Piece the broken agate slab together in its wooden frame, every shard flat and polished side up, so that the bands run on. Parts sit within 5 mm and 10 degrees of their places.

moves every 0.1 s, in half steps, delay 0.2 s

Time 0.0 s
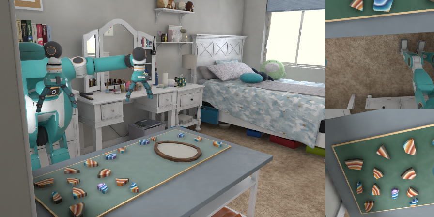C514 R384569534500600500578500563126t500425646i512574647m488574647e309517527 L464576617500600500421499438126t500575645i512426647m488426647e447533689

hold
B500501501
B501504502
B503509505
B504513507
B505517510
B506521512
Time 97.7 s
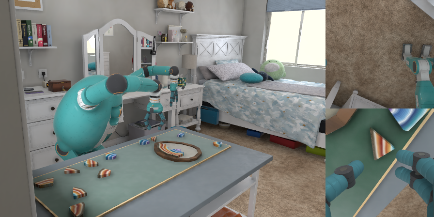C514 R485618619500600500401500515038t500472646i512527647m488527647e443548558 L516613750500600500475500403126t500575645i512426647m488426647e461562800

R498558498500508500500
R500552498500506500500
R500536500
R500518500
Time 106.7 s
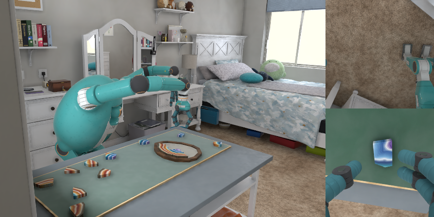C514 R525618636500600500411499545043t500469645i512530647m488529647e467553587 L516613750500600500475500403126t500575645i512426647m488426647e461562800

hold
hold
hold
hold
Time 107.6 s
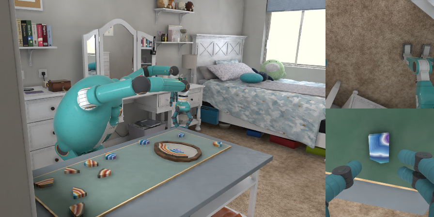C514 R525622639500600500410500544043t500469645i512530647m488529647e469554590 L516613750500600500475500403126t500575645i512426647m488426647e461562800

R502534502
R500518500
hold
hold
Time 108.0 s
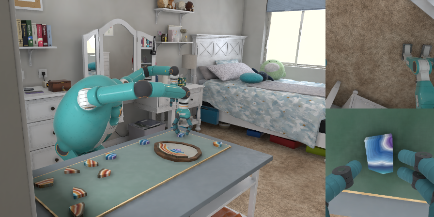C514 R526632640500600500412500548043t500469645i512530647m488529647e471560591 L516613750500600500475500403126t500575645i512426647m488426647e461562800

hold
Rt500505500i500495500m500495500
hold
Rt500505500i500495500m500495500
Rt500505500i500495500m500494500
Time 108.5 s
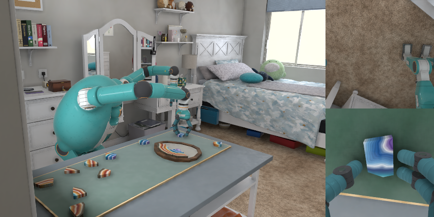C514 R526633640500600500412500548039t500471645i512528647m488527647e471560591 L516613750500600500475500403126t500575645i512426647m488426647e461562800

Rt500505500i500495500m500495500
Rt500505500i500495500m500494500
Rt500501500i500499500m500498500
Rt500505498i500496498m500496498
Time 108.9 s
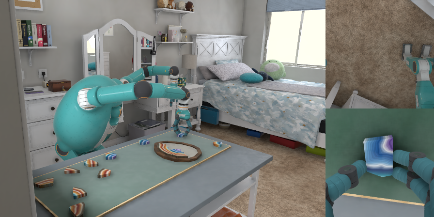C514 R526633640500600500412500548029t500476646i512522647m488522647e471560591 L516613750500600500475500403126t500575645i512426647m488426647e461562800

Rt500509496i500493497m500493497
Rt500512496i500492497m500491497
hold
hold
R500474498500498500500
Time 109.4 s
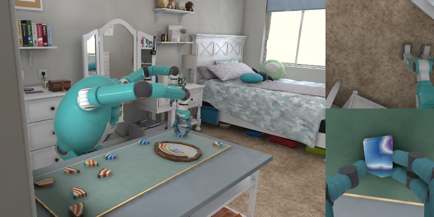C514 R526633640500600500412500548027t500477645i512521646m488521646e471560591 L516613750500600500475500403126t500575645i512426647m488426647e461562800

R498450492500490500500
R488452462498458498500
R479472430496422500500
R475488414494404502500
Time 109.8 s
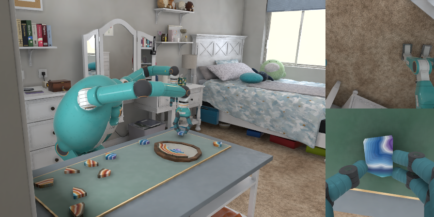C514 R526628639500600500411500545027t500477645i512521646m488521647e470558590 L516613750500600500475500403126t500575645i512426647m488426647e461562800

R473496412492400502500e464498434
R473500412492398502500e460496436
R473502412494398504500e458500438
R473502410492398506500e458504442
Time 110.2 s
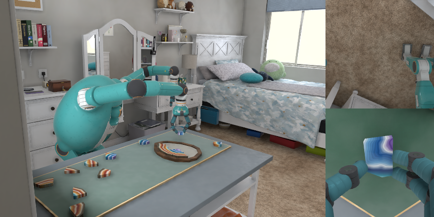C514 R521624622501600496401500483027t500477645i512521646m488521647e463556577 L516613750500600500475500403126t500575645i512426647m488426647e461562800

R473500412492398506500e456502446
R475500414492398508500
R475500412492400510500
R475500414492402510500
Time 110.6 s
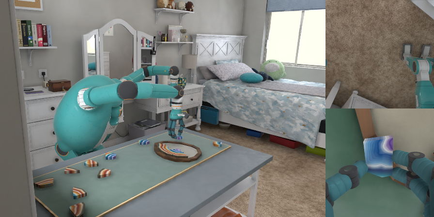C514 R515624603502600492440495420027t500477645i512521646m488521647e454556564 L516612750500600500475500403126t500575645i512426647m488426647e461562800

R475500418492406510500
R480500436492426508500
R488500456494448506500
R494500480498472504500
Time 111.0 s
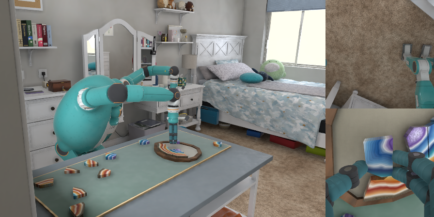C514 R510624585502599488507488401027t500477645i512521646m488521647e444558554 L516613750500600500475500403126t500575645i512426647m488426647e461562800

hold
hold
hold
R500504500500498500500
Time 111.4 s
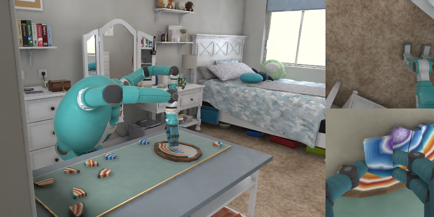C514 R508624579503599486531486406027t500477645i512521646m488521647e440559552 L516613750500600500475500403126t500575645i512426647m488426647e461562800

R498510500
R498514500e500500500
R500514500e502498502
R500512502
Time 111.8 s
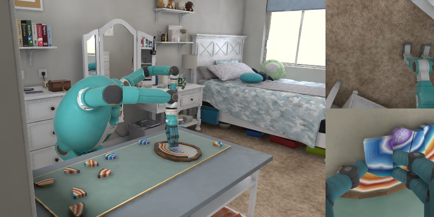C514 R508626579503599486532486406027t500477645i512521646m488521647e440559552 L516613750500600500475500403126t500575645i512426647m488426647e461562800

R500512500
R498508498
R496504496
R496500496
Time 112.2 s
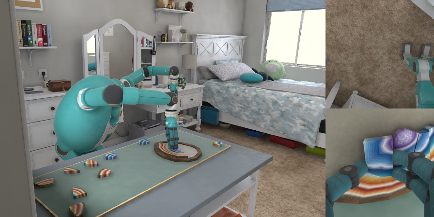C514 R508628579503599486532486406027t500477645i512521646m488521647e441559552 L516613750500600500475500403126t500575645i512426647m488426647e461562800

R498500496
hold
hold
hold
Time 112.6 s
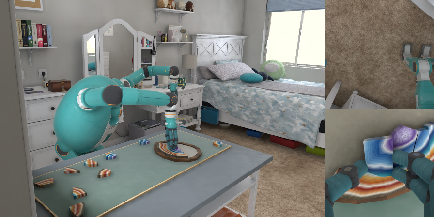C514 R507629578503599486532486406027t500477645i512521646m488521647e440559551 L516613750500600500475500403126t500575645i512426647m488426647e461562800

Rt500505499i500496499m500496499
Rt500501500i500499500m500499500
Rt500499500i500502500m500502500
Rt500498500i500503500m500503500
hold
Ri500501500
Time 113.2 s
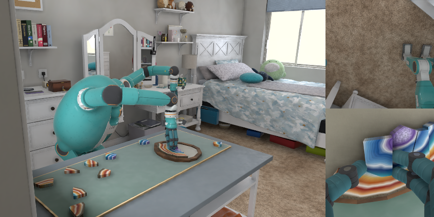C514 R507629578503599486532486406029t500476646i512522647m488522647e440559551 L516613750500600500475500403126t500575645i512426647m488426647e461562800

Rm500501500
R500498500t500499500i500501500
R500494500
R500486500
R500482500
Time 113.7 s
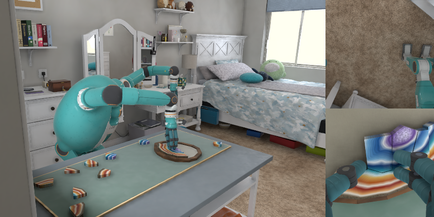C514 R507628578503599486532486406033t500475646i512524646m488525647e440559551 L516613750500600500475500403126t500575645i512426647m488426647e461562800

R500480500
R500484500
hold
hold
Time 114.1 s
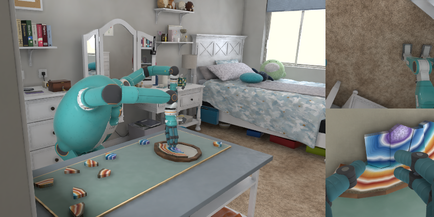C514 R507625578503599486532486406034t500474646i512525647m488525647e439558551 L516613750500600500475500403126t500575645i512426647m488426647e461562800

hold
R490482488500504500500t500492500i500508500m500508500
R476464474502508500500t500491500i500509500m500510500
R452468444502520498500t500492500i500508500m500508500
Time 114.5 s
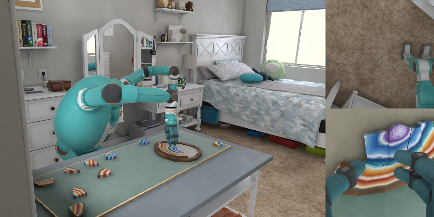C514 R507624578503599486532486406034t500474646i512525647m488525647e439558551 L516613750500600500475500403126t500575645i512426647m488426647e461562800

R431484417504530496500
R419494401504536496500
R417498399504538498500
R415500399504538498500
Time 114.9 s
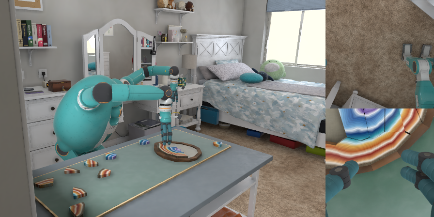C514 R498618567503599488519487403051t500465646i512534647m488534647e427556545 L516613750500600500475499403126t500575645i512426647m488426647e461562800

R415500399506538498500
R415500399506538498500
R417500399504538498500
R417500399502538498500
